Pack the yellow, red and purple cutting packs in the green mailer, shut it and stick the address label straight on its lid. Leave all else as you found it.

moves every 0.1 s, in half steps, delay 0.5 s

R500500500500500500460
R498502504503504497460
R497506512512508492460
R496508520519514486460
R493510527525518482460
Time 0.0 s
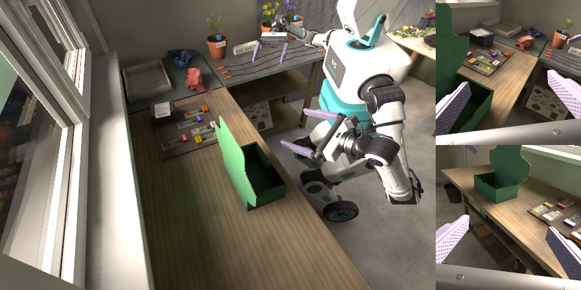C547 R545652523466534412407505537128e627668606 L549643395439531573564465568128e633683352

R493514532531522478464
R491514535534524475500
R493514536534524475500
R495514537534526477500
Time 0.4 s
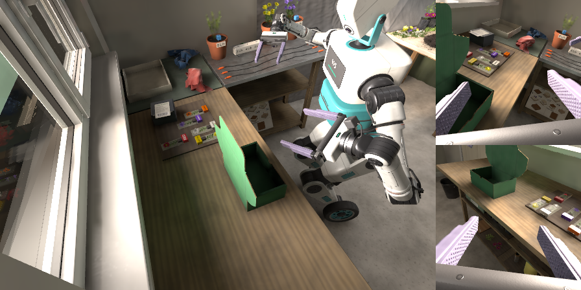C547 R544653525464540416409506542089e628665608 L549643395439531573564465568128e633683352

R497514538534526477500
R496512540534524475500
R495510537532524476500
R498508532528522479500
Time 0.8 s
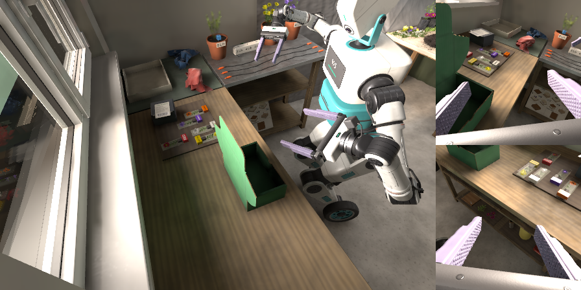C547 R543656532460565435419509558088e628645612 L549643395439531573564465568128e633683352

R500506526522516483500
R500504520516512487500
R500502511509506493500
hold
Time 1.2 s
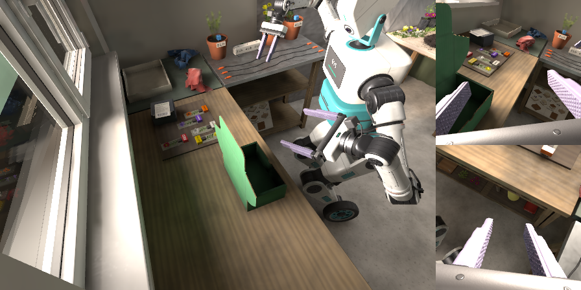C547 R542659541465586462434506575052e628615609 L549643395439531573564465568128e633683352

hold
hold
B500500506
B500500521
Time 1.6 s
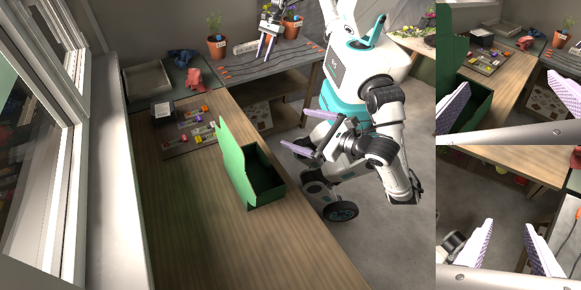C547 R542660546472594480444501583052e624598601 L549643395439531573564465568128e633683352

L501500498 B500500539
R498500499 B500500550
B500500551
B500500543
B500500526
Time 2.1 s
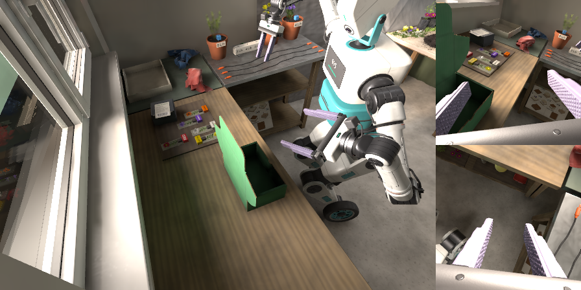C547 R541660545472594480443500582052e623597600 L550643394439531573563465569128e634683352

B502500511
R502500501 L499500502 B507500511
B516500524
R498502499 B525501540
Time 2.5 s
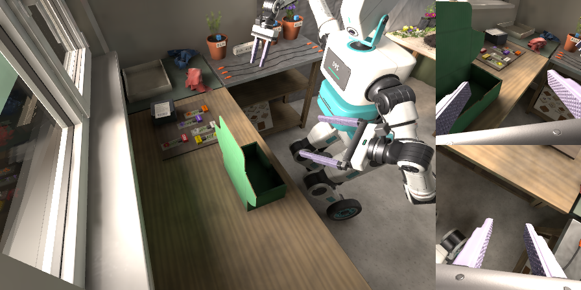C547 R532660531475594477432500574052e605597596 L562643382429531564553465577128e651683352

R497502498 L498502499 B532502552
B538502561
L501500498 B542502567
R499500499 B543503571
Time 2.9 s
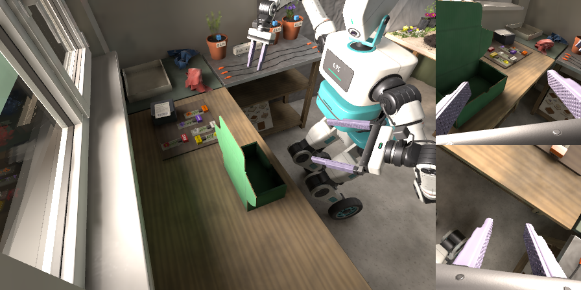C547 R528660524476594475428500569052e597597594 L566643377426531559549465580128e657683352

B543503571
B541503567
B537502561
B531502552
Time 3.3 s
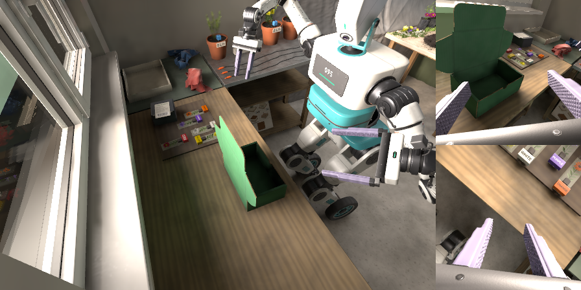C547 R509660502480594472418500558052e566597582 L569643363417531547536465586128e663683352

B525501541
R501500502 B517500527
L498500501 B508500513
R500498504
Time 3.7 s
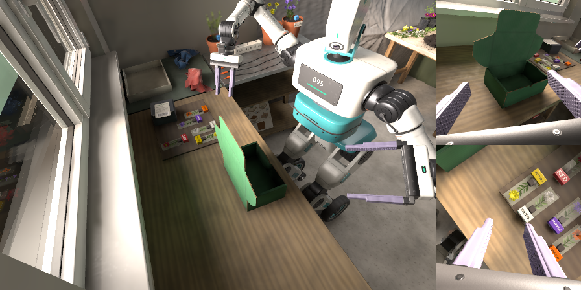C547 R488660467487594468408500539052e527596557 L576643344409531528517465592128e670683354

R502498504
hold
L498500501
hold
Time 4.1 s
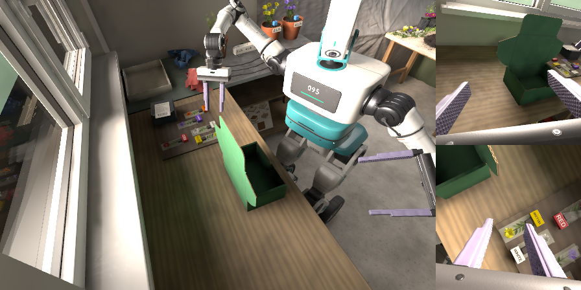C547 R478660444491594467404500526052e505596539 L582643334406531516504464593128e674683356

hold
hold
E489501
E463502
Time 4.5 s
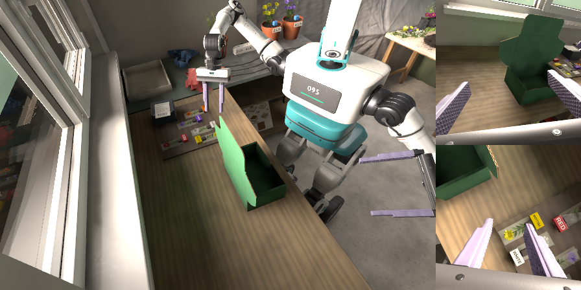C547 R479660444491594467403500526052e505597539 L583643334406531516504465593128e675683356

E430504
E399505
E379506
E374506
E386506
E413505
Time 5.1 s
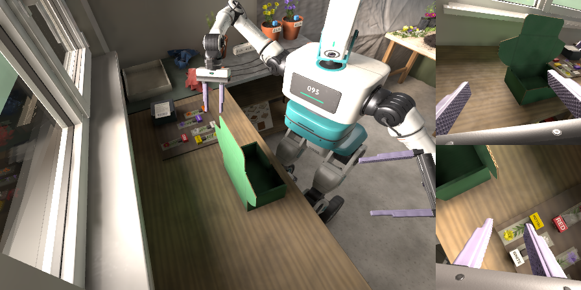C547 R479660444491594467403500526052e505597539 L583643334406531516504465593128e675683356

E449503
hold
hold
hold
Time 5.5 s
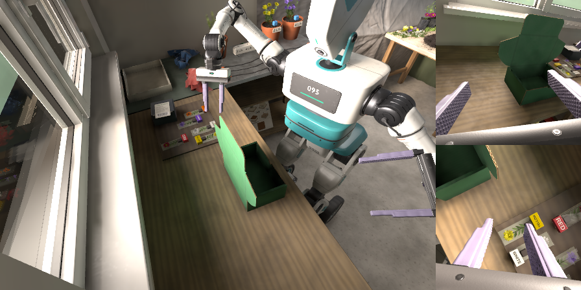C547 R478660444491594467403500526052e505597538 L583643334406531516504465593128e675683356

hold
hold
hold
R487502515501510498500
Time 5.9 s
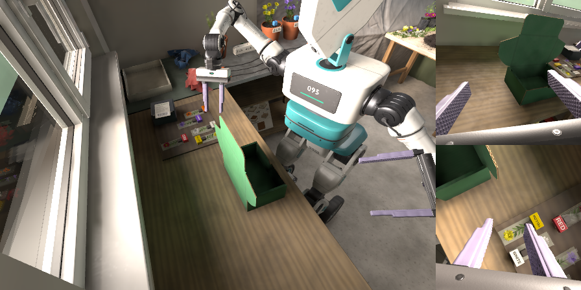C547 R478660444491594467403500526052e505597538 L583643334406531516504465593128e675683356

R474502532502520499500
R461506549502530499500
R452510561505540497500
R444516567505546495500
R441520569505546495500
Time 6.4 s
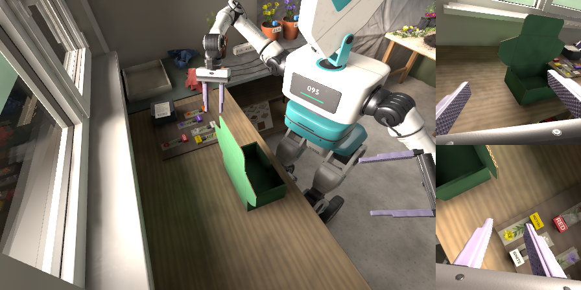C547 R478660444491594467404500527052e505597538 L583643334406531516504465593128e675683356

R441526569505546495500
R441532569507548498500
R443540563507548498500
R447548556507548498500
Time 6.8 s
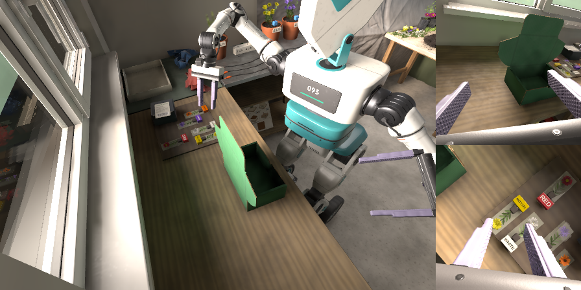C547 R469662456486595472414502551052e507601543 L583643334406531516504465593128e675683356

R456556540505542497500
R468560524505532497500
R480550511502518499500
R489536501502506501500
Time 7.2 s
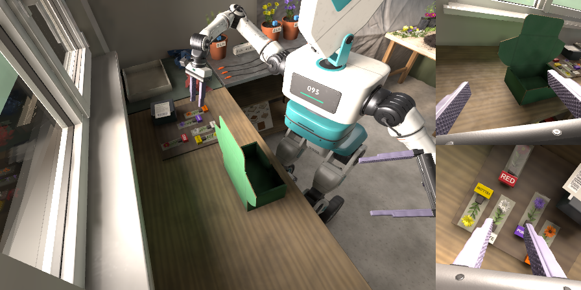C547 R456668471481596482438502578052e508604547 L583643334406531516504465593128e675683356

R497518497
hold
hold
hold
